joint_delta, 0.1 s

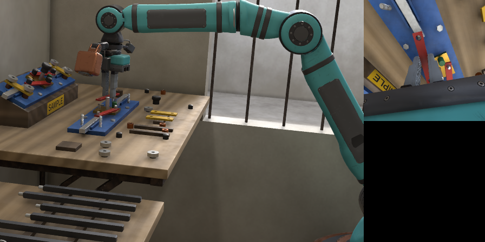R joints -9 27 68 0 85 -72, 918 141 63, 0 0 -100, -99 15 0, 15. Camera 250 1839 447, 24 -94 -24, -96 -26 7

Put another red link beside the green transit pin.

R500499505500496500485
